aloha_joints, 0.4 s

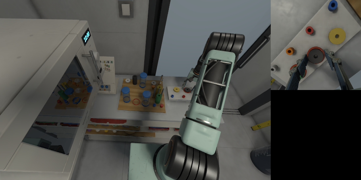R joints 21 60 -7 75 9 45 -1, 570 -258 51, 0 0 -100, 50 87 0, 57. Torso joints 392. Base. Camera -6 139 760, 61 3 -79, 5 -100 0
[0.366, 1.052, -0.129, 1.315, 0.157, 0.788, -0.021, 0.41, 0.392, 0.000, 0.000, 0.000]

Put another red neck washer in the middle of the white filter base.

[0.366, 1.052, -0.129, 1.315, 0.157, 0.787, -0.021, 0.51, 0.392, 0.000, 0.000, 0.000]
